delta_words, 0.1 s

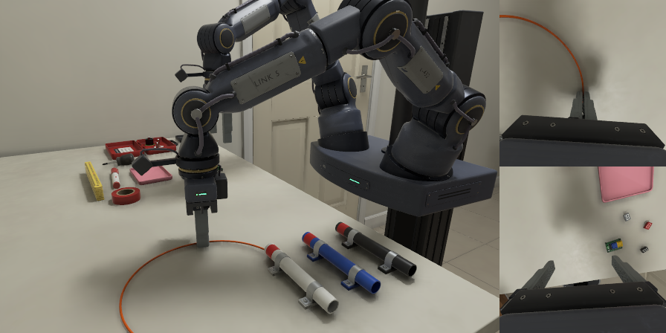R -78 173 812, 0 100 0, -39 0 92, 110. L -85 293 499, 0 100 0, -20 0 98, 1. Camera 305, 0 31 95, 100 1 0

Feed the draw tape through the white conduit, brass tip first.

R right 0 tipaway 0 L right 4 away 1 cw 2 close 1
